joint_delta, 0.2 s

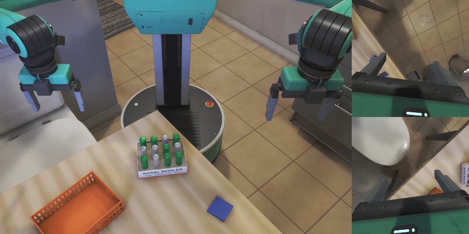R joints 94 54 -84 105 -85 98 -128, 566 -286 140, 0 0 -100, 0 100 0, 110. L joints 103 45 -89 85 -82 100 -139, 652 293 198, 0 0 -100, 0 100 0, 110. Torso joints 493. Camera 1116 22 696, -68 0 -74, 0 100 0

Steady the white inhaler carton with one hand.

R500500500499500500500460 L500499500499500500500500
